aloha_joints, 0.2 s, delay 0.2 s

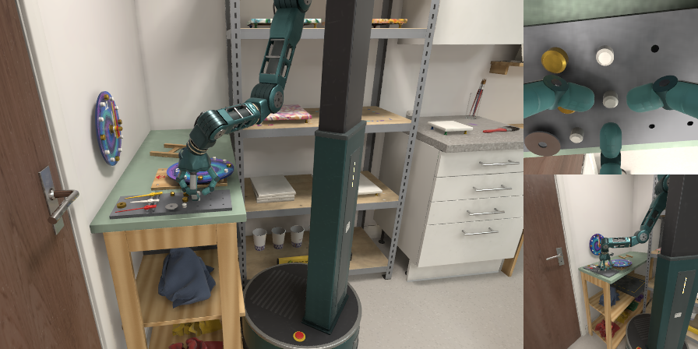R joints -84 19 70 -40 -84 -96, 189 409 882, 0 0 -100, -100 -5 0, 30, tips 0 -24 137, 20 11 136, -20 11 136. Torso joints 826. Base. Camera -448 1109 1330, 47 -80 -38, -86 -50 0
[-1.475, 0.335, 1.229, -0.691, -1.473, -1.677, 0.20, 0.000, -0.024, 0.137, 0.020, 0.011, 0.136, -0.020, 0.011, 0.136, 0.826, 0.000, 0.000, 0.000]

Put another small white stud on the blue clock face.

[-1.475, 0.340, 1.172, -0.695, -1.428, -1.650, 0.12, 0.000, -0.018, 0.137, 0.014, 0.009, 0.136, -0.014, 0.009, 0.136, 0.826, 0.000, 0.000, 0.000]
